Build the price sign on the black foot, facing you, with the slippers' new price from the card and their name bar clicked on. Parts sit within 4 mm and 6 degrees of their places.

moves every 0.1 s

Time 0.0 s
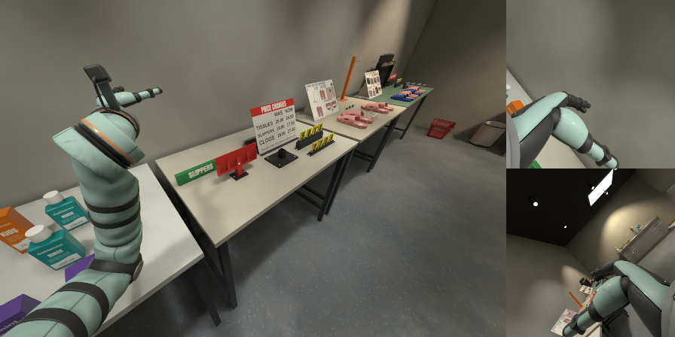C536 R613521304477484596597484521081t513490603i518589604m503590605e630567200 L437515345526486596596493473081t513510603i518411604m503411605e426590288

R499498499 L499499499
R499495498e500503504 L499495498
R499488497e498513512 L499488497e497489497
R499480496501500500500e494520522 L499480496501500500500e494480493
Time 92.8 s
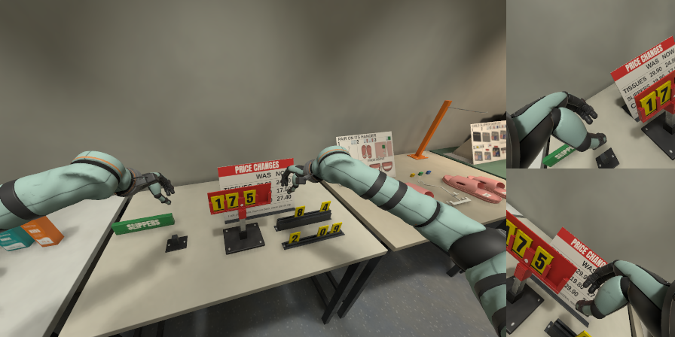C531 R530585362475596511472482594022t513522605i520557605m505556605e601565290 L437577342531594515525507403026t513480605i520441605m505442605e372548264

R543530500500501501500
R542531500
R543532500500501500500
R542532500
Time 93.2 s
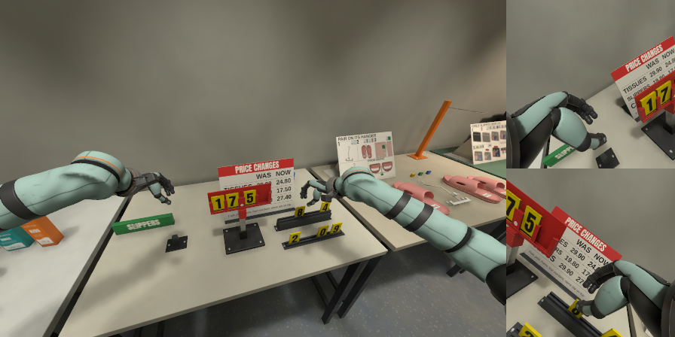C531 R549600363475596511473482595022t513522605i520557605m505556605e611572279 L437577342531594515525507403026t513480605i520441605m505442605e372548264

R542531501501501501500
R541532501
R538534500
R534535500500501500500
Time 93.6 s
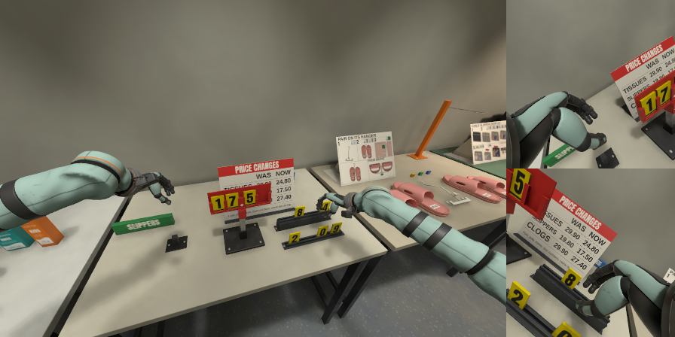C531 R567615363474596512474481595022t513522605i520557605m505556605e616577271 L437577342531594515525507403026t513480605i520441605m505442605e372548264

R522534499500501501500
R511532499501501501500
R504528499
R500524499
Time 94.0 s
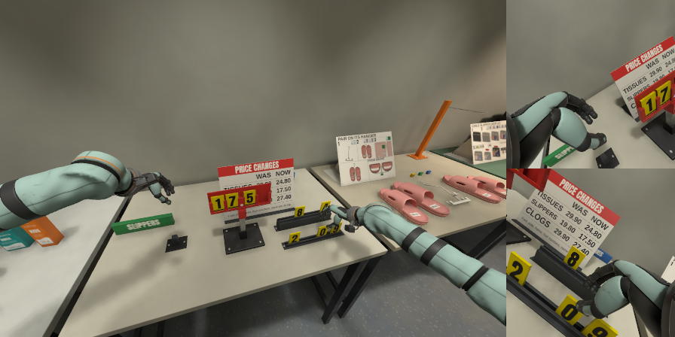C531 R571630363473595513475480595022t513522605i520557605m505556605e615583268 L437577342531594515525507403026t513480605i520441605m505442605e372548264

R500519499
R499514499
R500507499
hold
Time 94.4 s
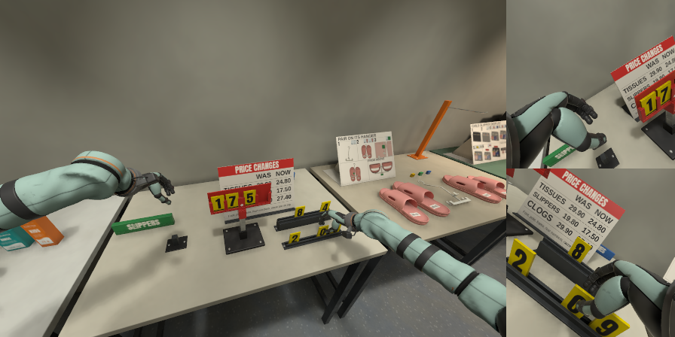C531 R571635364473595513475480595022t513522605i520557605m505556605e613587267 L437577342531594515525507403026t513480605i520441605m505442605e372548264

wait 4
R499498499
hold
R499498499
hold
hold
Rt500503500i500497500m500498501
Rt500505500i500495500m500496501
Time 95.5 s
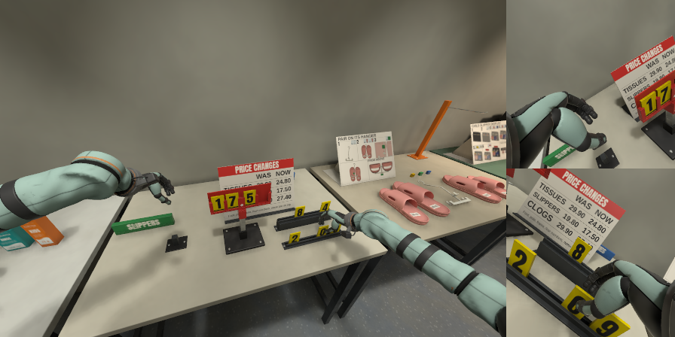C531 R571635364473595513475480595021t513523605i520556605m505556605e613587268 L437577342531594515525507403026t513480605i520441605m505442605e372548264

Rt500505500i500495500m500495500
Rt500505500i500495500m500494500
Rt500505500i500495500m500494500
Rt500505500i500495500m500495500
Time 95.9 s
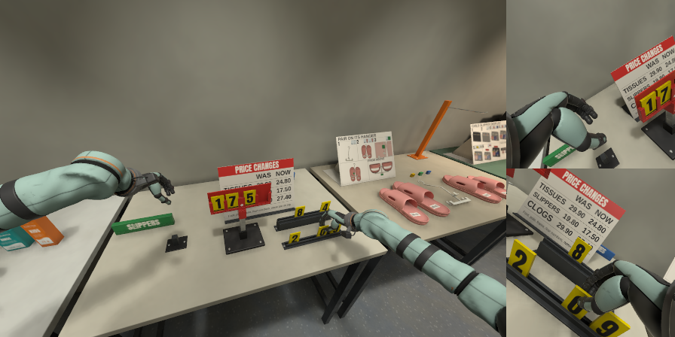C531 R571635364473595513475480595008t513529605i520550606m506549606e613587268 L437577342531594515525507403026t513480605i520441605m505442605e372548264

Rt500505500i500494500m500494500
Rt500505500i500494500m500494500
Rt500502499i499498499m500499499
Rt500507497i499498498m499498498
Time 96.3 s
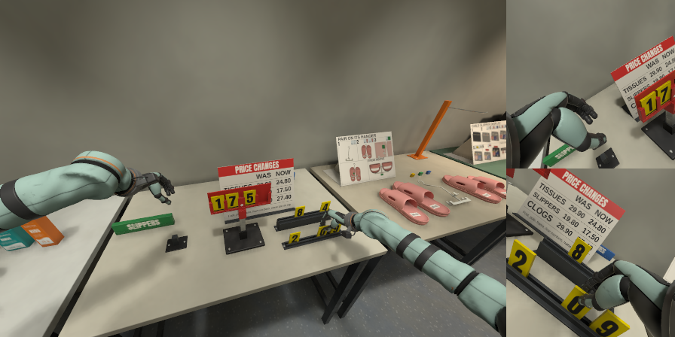C531 R571635364473595513475480595002t513531605i521545606m506545606e613587268 L437577342531594515525507403026t513480605i520441605m505442605e372548264

Rt501511496i498497498m499497497
Rt501511496
Ri499495499m500495498
Rt501509497i499495498
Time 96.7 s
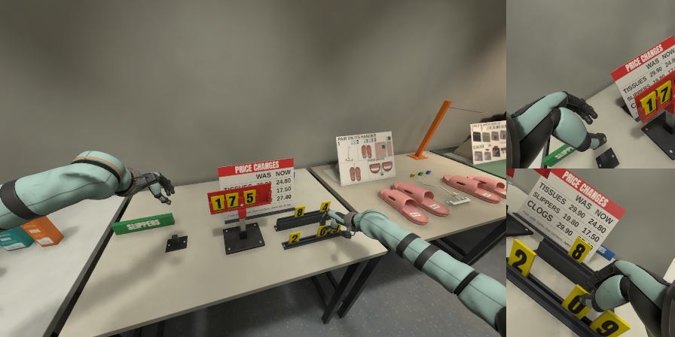C531 R571635364473595513475480595001t513533604i520547606m505546605e613587268 L437577342531594515525507403026t513480605i520441605m505442605e372548264

Ri499494498
hold
R500497499
R500491499
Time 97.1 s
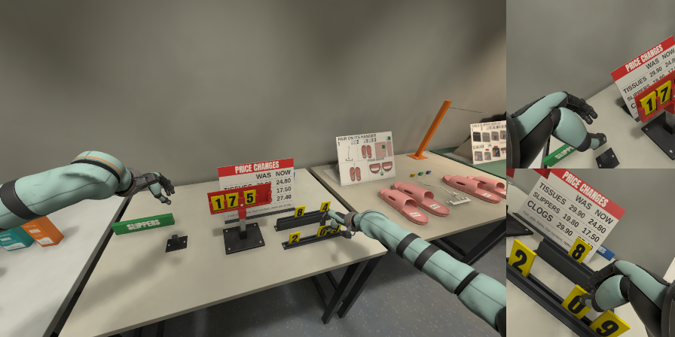C531 R571635364473595513475480595001t513532604i520546606m506545606e613587268 L437577342531594515525507403026t513480605i520441605m505442605e372548264

R500484499
R500476499
R499467499
R497458498
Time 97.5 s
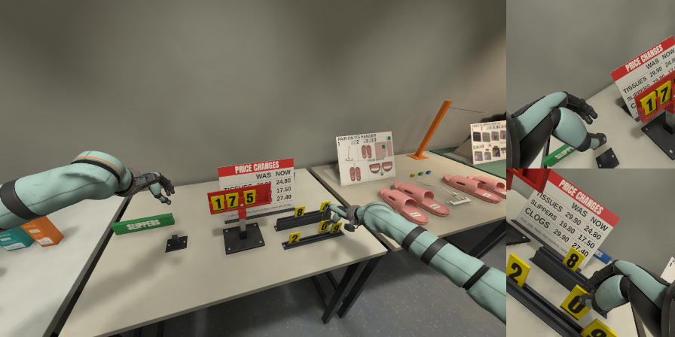C531 R571625364473595513475480595001t513532604i520546606m506545606e616582268 L437577342531594515525507403026t513480605i520441605m505442605e372548264

R494452498
R484453498
R474457496
R467461495
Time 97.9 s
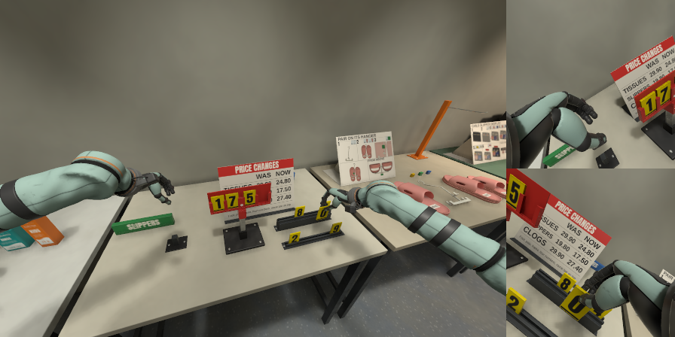C531 R564605363473595513476480595000t513532604i520546606m506545605e618573271 L437577342531594515525507403026t513480605i520441605m505442605e372548264

R462465495
R459468495
R458470495
R458471495
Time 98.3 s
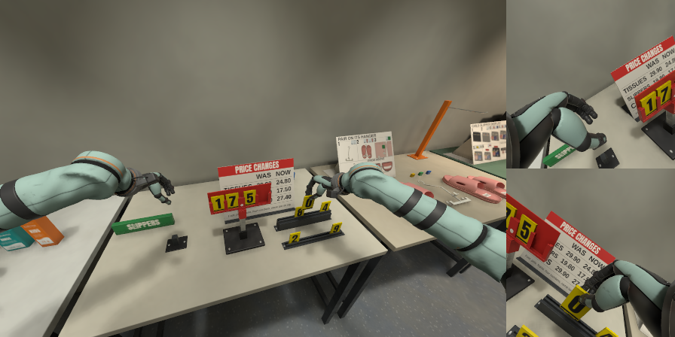C531 R546591361473595513476480595000t513532604i520546606m506545605e613568279 L437577342531594515525507403026t513480605i520441605m505442605e372548264

R457471494
R457470494
R458471495
R459474498
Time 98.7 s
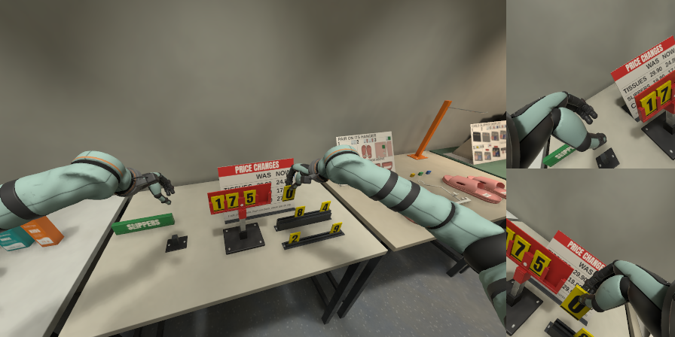C531 R527579359473595513476480595000t513532604i520546606m506545605e603563289 L437577342531594515525507403026t513480605i520441605m505442605e372548264

R462480502
R467487507
R473494510
R481498510
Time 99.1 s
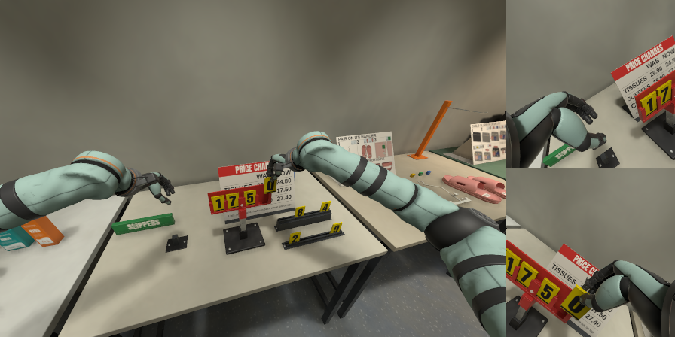C531 R512573362473595513475481595000t513532604i520546606m506545605e591559298 L437577342531594515525507403026t513480605i520441605m505442605e372548264

R487500508
R494499504
hold
hold
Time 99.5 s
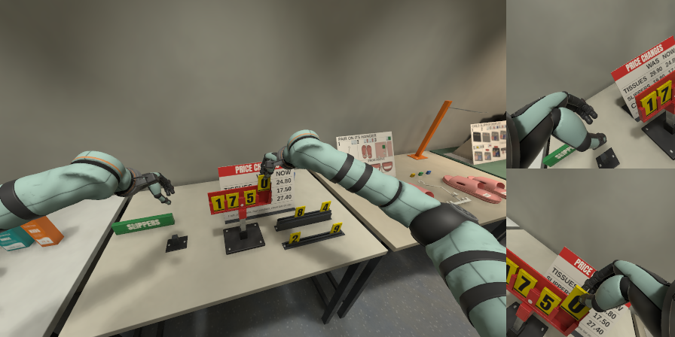C531 R508574365473595513475480595000t513532604i520546606m506545605e587559299 L437577342531594515525507403026t513480605i520441605m505442605e372548264

hold
hold
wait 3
R502499499
hold
